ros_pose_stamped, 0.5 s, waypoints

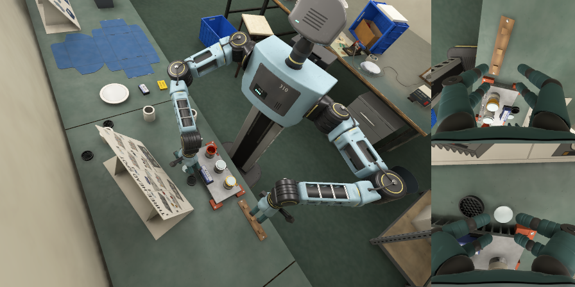R 471 -74 43, 0 0 -100, -8 -100 0, 33, tips 19 -25 110, 19 25 110, -19 25 110, -19 -25 110. L 419 286 152, 0 0 -100, 100 1 0, 46, tips 19 31 131, 19 -31 131, -19 -32 131, -19 31 131. Base. Camera 798 191 944, -49 -25 -84, -69 70 19
right_pose: {position: {x: 0.4714, y: -0.0742, z: 0.0431}, orientation: {x: -0.999, y: 0.039, z: 0.000, w: 0.002}}
right_gripper: {position: 0.0334}
right_thumb: {thumb_x: 0.0185, thumb_y: -0.0248, thumb_z: 0.1097}
right_index: {index_x: 0.0186, index_y: 0.0248, index_z: 0.1095}
right_middle: {middle_x: -0.0186, middle_y: 0.0251, middle_z: 0.1097}
right_ring: {ring_x: -0.0186, ring_y: -0.0247, ring_z: 0.1095}
left_pose: {position: {x: 0.4187, y: 0.2860, z: 0.1517}, orientation: {x: 0.704, y: 0.710, z: 0.002, w: 0.001}}
left_gripper: {position: 0.0459}
left_thumb: {thumb_x: 0.0189, thumb_y: 0.0309, thumb_z: 0.1308}
left_index: {index_x: 0.0186, index_y: -0.0311, index_z: 0.1309}
left_middle: {middle_x: -0.0186, middle_y: -0.0315, middle_z: 0.1310}
left_ring: {ring_x: -0.0186, ring_y: 0.0312, ring_z: 0.1314}
base: {forward: 0.0000, left: 0.0000, turn_left: 0.000}

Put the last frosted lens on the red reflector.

right_pose: {position: {x: 0.4714, y: -0.0752, z: -0.0017}, orientation: {x: -0.999, y: 0.039, z: -0.002, w: -0.003}}
right_thumb: {thumb_x: 0.0185, thumb_y: -0.0249, thumb_z: 0.1096}
right_index: {index_x: 0.0186, index_y: 0.0249, index_z: 0.1094}
right_middle: {middle_x: -0.0186, middle_y: 0.0244, middle_z: 0.1095}
right_ring: {ring_x: -0.0186, ring_y: -0.0242, ring_z: 0.1094}
left_gripper: {position: 0.0461}
left_thumb: {thumb_x: 0.0195, thumb_y: 0.0313, thumb_z: 0.1308}
left_index: {index_x: 0.0186, index_y: -0.0315, index_z: 0.1309}
left_middle: {middle_x: -0.0186, middle_y: -0.0319, middle_z: 0.1308}
left_ring: {ring_x: -0.0186, ring_y: 0.0311, ring_z: 0.1315}
